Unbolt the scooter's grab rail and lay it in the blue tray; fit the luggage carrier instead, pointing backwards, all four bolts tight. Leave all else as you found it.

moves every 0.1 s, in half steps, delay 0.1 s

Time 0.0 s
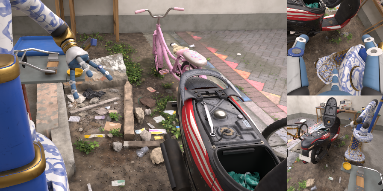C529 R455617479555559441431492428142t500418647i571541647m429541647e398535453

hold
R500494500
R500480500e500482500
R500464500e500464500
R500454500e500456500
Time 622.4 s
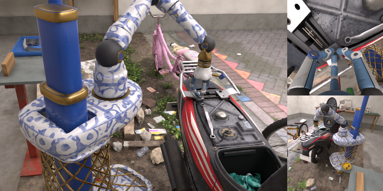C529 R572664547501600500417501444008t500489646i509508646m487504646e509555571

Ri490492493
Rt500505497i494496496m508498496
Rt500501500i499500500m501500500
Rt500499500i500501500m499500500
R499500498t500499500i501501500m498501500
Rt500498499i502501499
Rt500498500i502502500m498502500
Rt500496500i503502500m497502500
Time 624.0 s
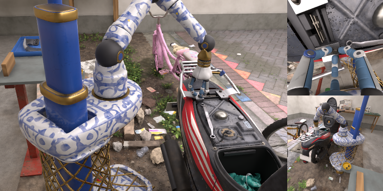C529 R571663547500600500461500408020t500482646i515510646m484508646e510549565

R500496500500380500500
R500498500500380500500
R500498500500380500500e511484467
R500500500501382502500
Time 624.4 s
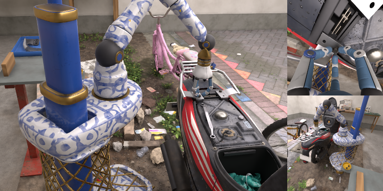C529 R571662547500600500557500418021t500482646i516510646m484509646e512544557

R500500500501380502500
R502500499500380500500
R503498500502382499500
R500498500501382502500
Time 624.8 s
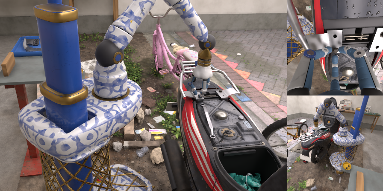C529 R571662547500600500598500483021t500482646i516510646m484509646e515541548

R500500500501382502500
R500500500501380502500
R500498500500380500500
R501500502500382500500
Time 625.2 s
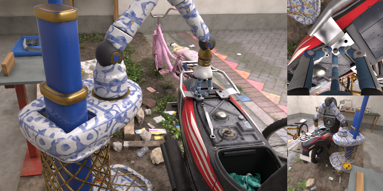C529 R571662547500600500575500567021t500482646i516510646m484509646e517539540

R500500500501384502500
R500500500501382502500e511498470
R500498500503380500500
R501498502502382499500
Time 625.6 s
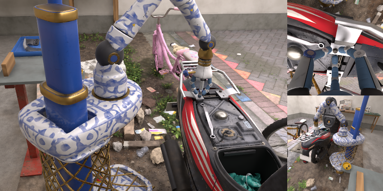C529 R571662547500600500496500600021t500482646i516510646m484509646e520539533

R502500499502380499500
R500502500500380500500
R500502500500382500500
R500504500501380502500
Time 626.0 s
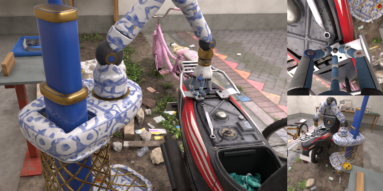C529 R571662548500600500413500548021t500482646i516510646m484509646e522539525

R500506500501384502500
R502508499502404499500e512508477
R500508500502450499500
R498506501t500504500i497498500m504498500
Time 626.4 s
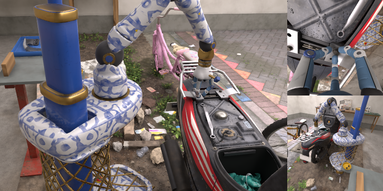C529 R572664547500600500401500487021t500482646i516510646m484509646e525541520

hold
R500500500500500500500t500504500m504498500
Rt500504500i497498500m504498500
Ri497498500
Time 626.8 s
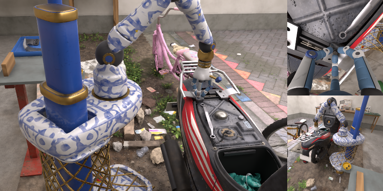C529 R571664548500600500401500484014t500486646i513508646m487507647e525541520

Rt500499500i499499500m501500500
Rt500503498i496497498m505497497
Rt500505497i494496496m508496495
R500500500500524500500t500506498m508496496
R500500500500570500500t500506497i493496496m508496496
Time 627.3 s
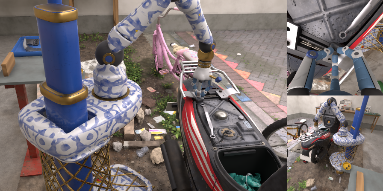C529 R571664548500600500400500491010t500487646i512507646m489506646e525541521

R500500500500604500500t500507497i492496496m508495496
R500500500498616501500t500507497i490496496m509493495
R499500498498618501500t500508497i489497495m508492495
R499500498497620500500t500508496i488497494m509491494
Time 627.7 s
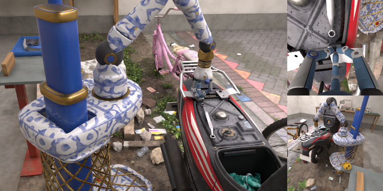C529 R571664547500600500426500568009t500488646i512505646m490507646e523540527

R500502500497620500500t500509495i487496493m510491493
R498502501500620500500
R498500501500620500500
R500500500498618501500e487504543
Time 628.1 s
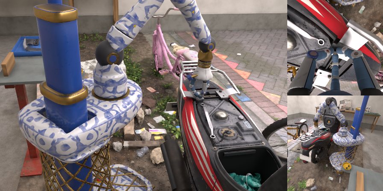C529 R571664547500600500507500600008t500488646i511505645m490506646e520540535

R498502501498620501500
R498502501500618500500
R498500501500618500500
R498500501498620501500i488497494m510490493
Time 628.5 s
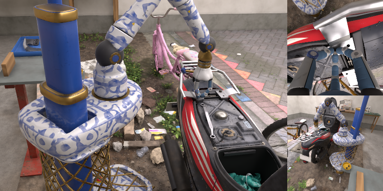C529 R571664547500600501582500557008t500488646i511505645m490506646e518541543

R498502501498620501500
R500502500499618498500
R500502500499618498500t500510496i488495494m507494496
R500502500500618500500
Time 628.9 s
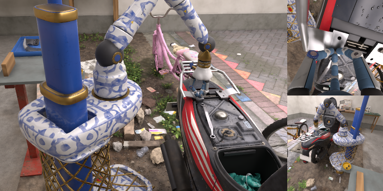C529 R571664548501600500596499471006t500489646i510506645m492504644e515543552

R500502500500620500500e488520545
R499502498498620501500
R499502498498620501500
R499502498500618500500t500509495i489493493
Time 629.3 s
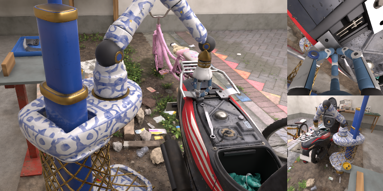C529 R571664548500600500536500407006t500489646i510507646m491504645e512547561

R499502498499618498500
R499502498497620500500
R497502500498618501500
R499502498500620500500
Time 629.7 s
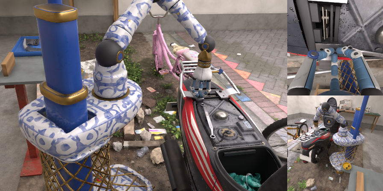C529 R571664548500600500450500413007t500489646i511506646m491503645e510552568

R499502498500596500500m508496496e491528532
R500502500500550500500
hold
R499502498
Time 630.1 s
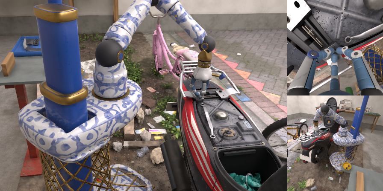C529 R571664548500600501417500444007t500489646i511506646m490503645e509556572

Rm510496495
Rt500506497i493497496m506498497
Rt500501500i499500500m501500500
Rt500499500i501500500m499500500
Rt500498500i501501500m499501500
Rt500498500i501501500m498501500
Rt500498500i502502500m498502500
Rt500497500i503502500m497502500
Rt500497500
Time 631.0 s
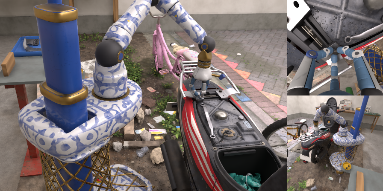C529 R571664548500600501418500443014t500485646i514507646m487505645e509556572

Ri501500500
R500500500i500501500m499501501
R500498500500478500500t500499500m499502501
R500492500500430500500m499502501
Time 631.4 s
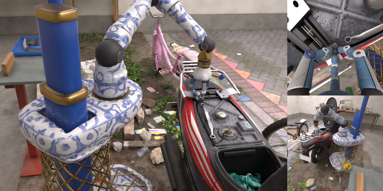C529 R571664548500600500422500438019t500483646i515508646m485507646e509555572

R500488500500396500500t500499500m499502500
R500490500500382500500
R500492500500380500500i501500501
R500496500500380500500
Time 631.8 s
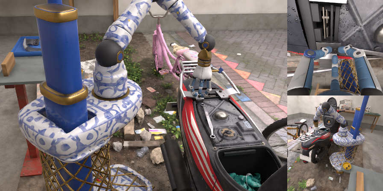C529 R571662548500600500494500400020t500482646i515509646m484509646e510548564

R500498500501382502500
R502500499501380502500
R502500499501382502500e511484464
R500500500500382500500
